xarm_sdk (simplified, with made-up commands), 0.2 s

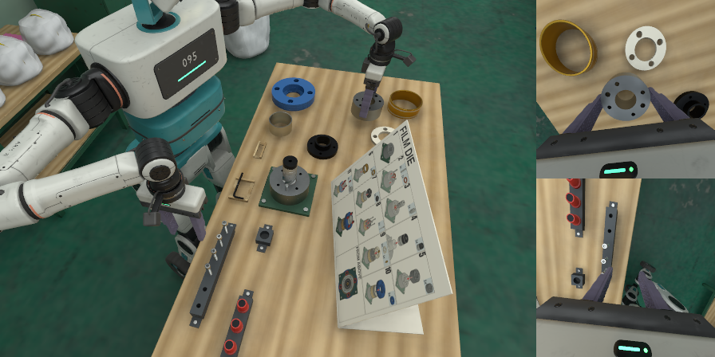R 340 -278 127, 0 0 -100, -93 -36 0, 60. L 475 445 72, -1 0 -100, 19 -98 0, 101. Base. Camera 734 -472 824, -37 49 -79, 82 58 -3
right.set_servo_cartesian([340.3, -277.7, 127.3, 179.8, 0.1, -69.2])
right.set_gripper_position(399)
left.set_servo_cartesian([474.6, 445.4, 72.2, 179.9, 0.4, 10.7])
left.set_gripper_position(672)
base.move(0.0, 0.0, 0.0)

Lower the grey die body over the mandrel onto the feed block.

right.set_servo_cartesian([339.2, -278.9, 127.3, 179.9, 0.2, -69.2])
left.set_servo_cartesian([471.0, 423.4, 87.7, 179.9, 0.4, 12.4])
left.set_gripper_position(605)
base.move(0.0, 0.1, 0.0)
